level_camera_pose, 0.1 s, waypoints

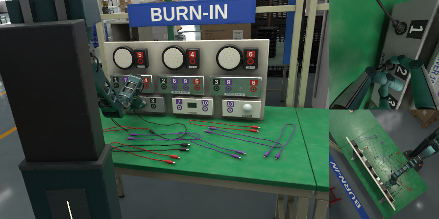R -203 611 1518, 0 64 77, 45 -69 57, 37, tips 0 30 107, 22 13 152, -22 13 152. Base. Camera 676, -3 39 92, 100 7 0
R449653629500564577545431557037t500500500i500500500m500500500 B500500500

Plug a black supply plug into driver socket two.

R448645616500564577544431557038t500500499
